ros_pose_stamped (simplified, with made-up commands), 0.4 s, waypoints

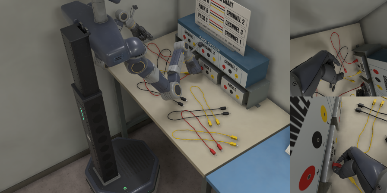R 581 -95 898, 61 35 -71, -14 -83 -54, 3, tips 21 34 124, 15 60 126, 6 45 62, -10 43 56, -22 42 51. L 425 210 1029, 52 -74 -43, -19 -59 79, 13, tips 15 -27 124, 15 -67 125, 6 -44 74, -10 -40 66, -21 -39 59. Base. Camera -512 -1379 2266, 35 64 -69, 85 -53 -6
right_pose: {position: {x: 0.5810, y: -0.0953, z: 0.8982}, orientation: {x: -0.911, y: 0.155, z: -0.293, w: 0.244}}
right_gripper: {position: 0.0032}
right_thumb: {thumb_x: 0.0205, thumb_y: 0.0345, thumb_z: 0.1238}
right_index: {index_x: 0.0155, index_y: 0.0603, index_z: 0.1261}
right_middle: {middle_x: 0.0064, middle_y: 0.0450, middle_z: 0.0623}
right_ring: {ring_x: -0.0102, ring_y: 0.0433, ring_z: 0.0559}
right_little: {little_x: -0.0220, little_y: 0.0418, little_z: 0.0508}
left_pose: {position: {x: 0.4249, y: 0.2099, z: 1.0290}, orientation: {x: 0.844, y: 0.044, z: 0.287, w: 0.450}}
left_gripper: {position: 0.0133}
left_thumb: {thumb_x: 0.0148, thumb_y: -0.0272, thumb_z: 0.1245}
left_index: {index_x: 0.0151, index_y: -0.0674, index_z: 0.1253}
left_middle: {middle_x: 0.0061, middle_y: -0.0437, middle_z: 0.0740}
left_ring: {ring_x: -0.0102, ring_y: -0.0400, ring_z: 0.0659}
left_little: {little_x: -0.0212, little_y: -0.0391, little_z: 0.0594}
base: {forward: 0.0000, left: 0.0000, turn_left: 0.000}

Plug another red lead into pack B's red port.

right_pose: {position: {x: 0.5800, y: -0.0953, z: 0.8991}, orientation: {x: -0.911, y: 0.156, z: -0.293, w: 0.243}}
right_gripper: {position: 0.0137}
right_thumb: {thumb_x: 0.0174, thumb_y: 0.0273, thumb_z: 0.1238}
right_index: {index_x: 0.0143, index_y: 0.0674, index_z: 0.1252}
right_middle: {middle_x: 0.0064, middle_y: 0.0450, middle_z: 0.0643}
right_ring: {ring_x: -0.0102, ring_y: 0.0433, ring_z: 0.0589}
right_little: {little_x: -0.0213, little_y: 0.0410, little_z: 0.0515}
left_pose: {position: {x: 0.4244, y: 0.2100, z: 1.0292}, orientation: {x: 0.844, y: 0.043, z: 0.288, w: 0.450}}
left_gripper: {position: 0.0128}
left_thumb: {thumb_x: 0.0147, thumb_y: -0.0274, thumb_z: 0.1244}
left_index: {index_x: 0.0153, index_y: -0.0669, index_z: 0.1253}
left_middle: {middle_x: 0.0060, middle_y: -0.0433, middle_z: 0.0739}
left_ring: {ring_x: -0.0103, ring_y: -0.0402, ring_z: 0.0652}
left_little: {little_x: -0.0216, little_y: -0.0394, little_z: 0.0594}
